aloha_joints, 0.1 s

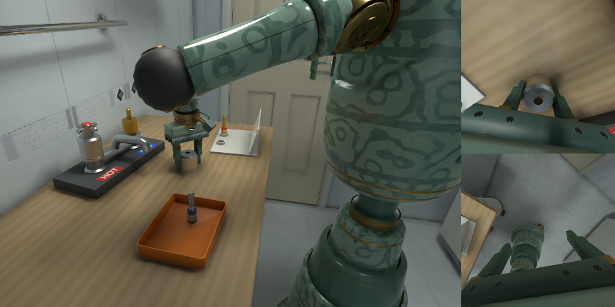R joints 93 54 -88 117 -127 111 -153, 414 -232 204, 0 0 -100, 0 -100 0, 110. L joints 38 70 -58 111 93 -91 -114, 366 378 24, 0 0 -100, -2 100 0, 51. Torso joints 391. Base. Camera -266 698 409, 72 -53 -45, -58 -81 3
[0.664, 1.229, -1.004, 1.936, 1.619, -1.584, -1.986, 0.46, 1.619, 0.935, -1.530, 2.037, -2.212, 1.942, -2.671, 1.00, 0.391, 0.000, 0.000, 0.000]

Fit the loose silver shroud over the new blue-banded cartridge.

[0.681, 1.242, -0.998, 1.956, 1.648, -1.610, -1.971, 0.37, 1.619, 0.935, -1.530, 2.038, -2.212, 1.942, -2.671, 1.00, 0.392, 0.000, 0.000, 0.000]
